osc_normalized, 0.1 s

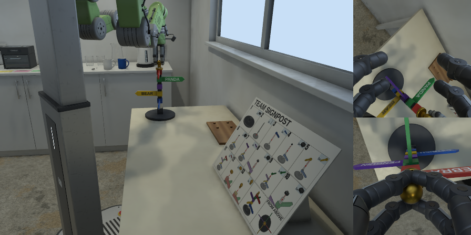R 434 158 302, 0 -1 -100, -65 -76 0, 0, tips 19 -5 145, 18 5 145, -18 4 145, -18 -5 146. L 582 350 409, 37 -46 -81, 24 -79 56, 55, tips 18 36 146, 18 -36 146, -18 -36 147, -18 36 146. Base. Camera -398 -1081 538, 57 75 -34, 79 -61 0

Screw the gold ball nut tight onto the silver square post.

[-0.001, -0.004, -0.001, -0.001, 0.000, -0.320, 1.00, 0.000, 0.000, 0.000, 0.000, 0.000, 0.000, 0.000, 0.000, 0.000, 0.000, 0.000, 0.000, 0.000, 0.000, 0.000, 0.000, 0.000, 0.000, 0.12, 0.000, 0.000, 0.000, 0.000, 0.000, 0.000, 0.000, 0.000, 0.000, 0.000, 0.000, 0.000, 0.000, 0.000, 0.000]
